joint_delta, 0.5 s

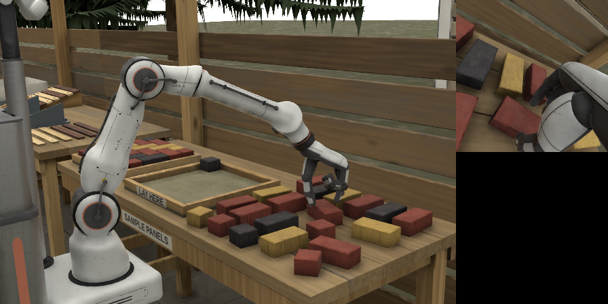R joints 19 18 97 -7 33 -10, 698 -190 68, -1 0 -100, 95 -31 -1, 37, tips 22 26 176, 22 107 178, 9 61 105, -14 57 94, -30 55 85. Torso joints 352. Base. Camera -466 -1337 630, 56 79 -25, 81 -59 -3

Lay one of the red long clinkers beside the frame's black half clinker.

R500513516511464509501t500500500i500500500m500500500r500500500l500500500 B500500500
